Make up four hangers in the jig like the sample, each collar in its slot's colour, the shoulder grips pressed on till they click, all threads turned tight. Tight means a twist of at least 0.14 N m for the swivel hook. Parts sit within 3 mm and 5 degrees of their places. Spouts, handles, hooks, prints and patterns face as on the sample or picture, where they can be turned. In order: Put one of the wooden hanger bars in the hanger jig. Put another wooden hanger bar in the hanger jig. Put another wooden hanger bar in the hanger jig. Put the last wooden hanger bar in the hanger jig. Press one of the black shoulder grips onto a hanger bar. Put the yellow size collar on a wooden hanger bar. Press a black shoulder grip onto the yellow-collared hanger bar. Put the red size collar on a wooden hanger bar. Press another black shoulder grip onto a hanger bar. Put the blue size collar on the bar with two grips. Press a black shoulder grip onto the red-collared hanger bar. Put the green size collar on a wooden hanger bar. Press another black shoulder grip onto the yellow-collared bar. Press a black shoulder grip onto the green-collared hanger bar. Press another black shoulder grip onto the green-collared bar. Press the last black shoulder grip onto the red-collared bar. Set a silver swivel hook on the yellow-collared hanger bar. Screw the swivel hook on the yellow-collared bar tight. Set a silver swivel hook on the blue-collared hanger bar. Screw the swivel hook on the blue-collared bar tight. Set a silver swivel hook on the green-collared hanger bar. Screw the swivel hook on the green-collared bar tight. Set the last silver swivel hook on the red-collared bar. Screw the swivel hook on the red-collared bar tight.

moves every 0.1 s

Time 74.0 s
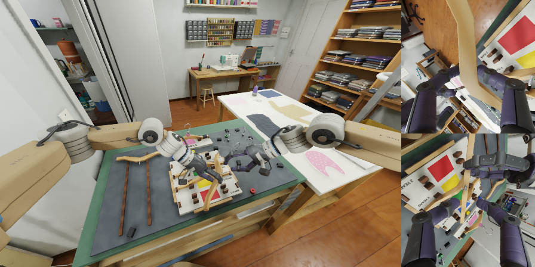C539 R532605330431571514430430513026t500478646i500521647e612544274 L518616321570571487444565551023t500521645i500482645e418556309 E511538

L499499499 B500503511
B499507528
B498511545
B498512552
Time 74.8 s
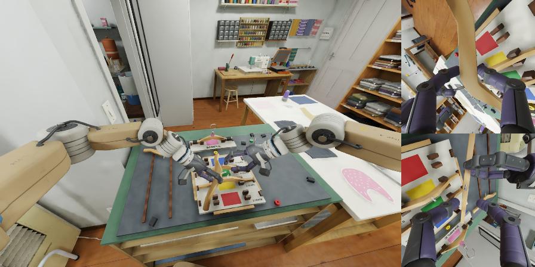C539 R533605329431571514430430513026t500478646i500521647e613544274 L518616320570570487444565551023t500521645i500482645e419557309 E511538

hold
hold
hold
hold
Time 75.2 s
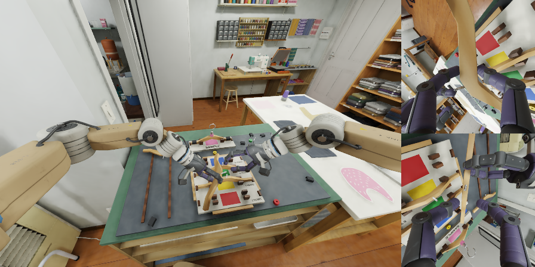C539 R532605330430571513431429513026t500478646i500521647e612544274 L517616321569571487444565551023t500521645i500482645e418557309 E511538

hold
hold
R499504500499502501500
R497509502497504503500
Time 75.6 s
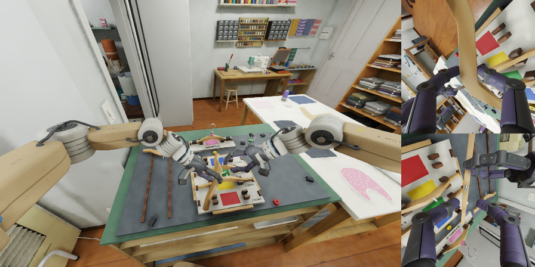C539 R532607330430570514432429515026t500478646i500521647e612544274 L517616321569571487444565551023t500521645i500482645e418557309 E511538

R492514503497504503500
R488516503497503503500
R485516502
R485514502
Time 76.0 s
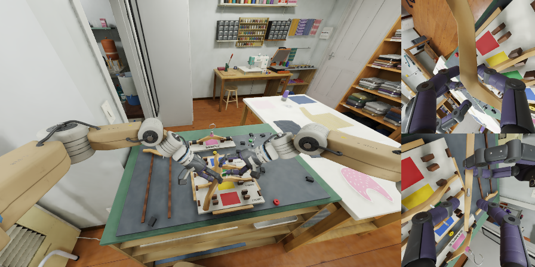C539 R527613332428568513435427520026t500478646i500521647e608550276 L517616321569571487444565551023t500521645i500482645e418557309 E511538

R488510501
R492505500
hold
R499500498
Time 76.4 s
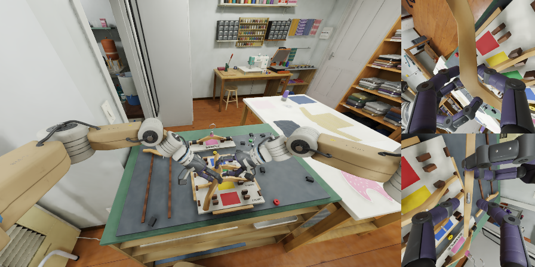C539 R524616332428568514435427520026t500478646i500521647e605552277 L517616321569571487444565551023t500521645i500482645e418556309 E511538

hold
hold
Rt500506500i500494500
R499499499
Rt500506500i500494500
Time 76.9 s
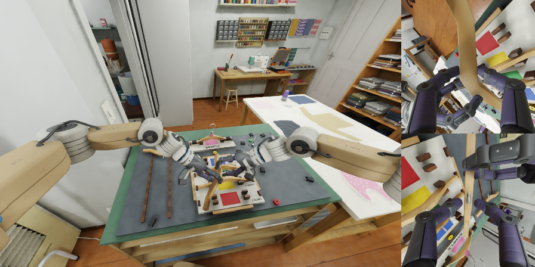C539 R524616332428568514435427520016t500483646i500517647e605552277 L517616321569571487444565551023t500521645i500482645e418557309 E511538

R499499498t500506500i500494500
Rt500506500i500494500
Rt500506500i500494500
Rt500507497i500490496
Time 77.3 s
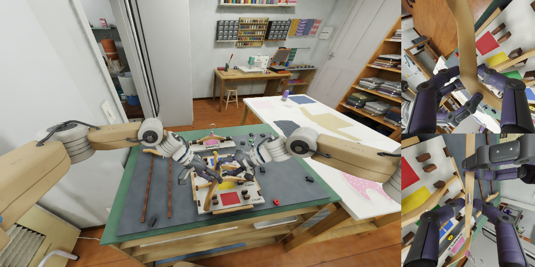C539 R524616332428568514435427520008t500488647i500513648e605552277 L517616321569571487444565551023t500521645i500482645e418557309 E511538

Rt500519490i500471484
Rt500529481i500458469
Rt500532479i500455465
Rt500532479i500454465 Lt500481493i500527488
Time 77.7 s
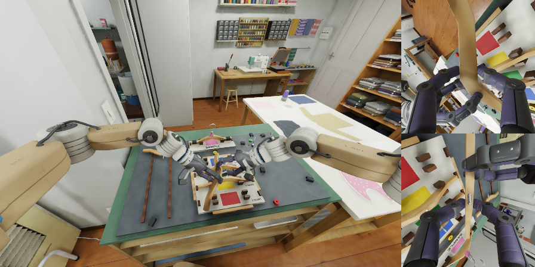C539 R524616332428568514435427520005t500490645i500511646e605552277 L517616321570571487444565551023t500521645i500482645e418556309 E511538

Lt500493498i500510497
Lt500501500i500499500
Lt500503500i500497500
Lt500505500i500496500
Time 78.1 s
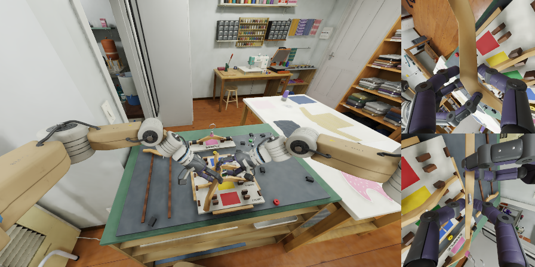C539 R524616332428568514435427520005t500490645i500511646e605552277 L517616321570571487444565551029t500524645i500479646e418556309 E511538

Lt500507500i500492500
Lt500504501i500493501
hold
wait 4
L499499498
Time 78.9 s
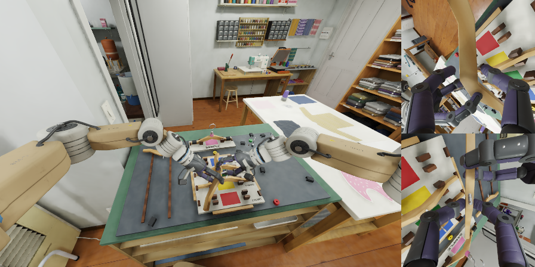C539 R524616332428568514435427520005t500490645i500511646e605552277 L517616321569571487444565551041t500529646i500472647e418556309 E511538

L498499498
hold
hold
hold
L495494500
